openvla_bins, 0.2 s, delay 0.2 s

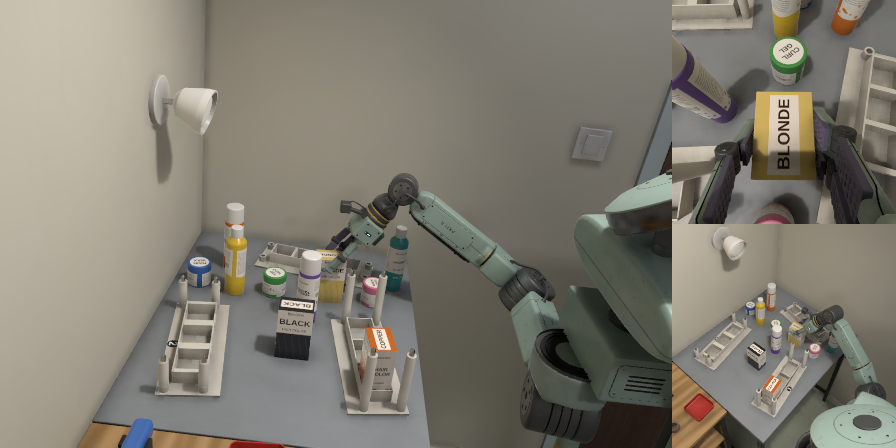R -11 87 1432, -68 68 28, -7 -44 90, 49. Base. Camera 800, 11 -90 -43

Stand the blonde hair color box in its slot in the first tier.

131 104 116 127 140 133 101 128 128 128
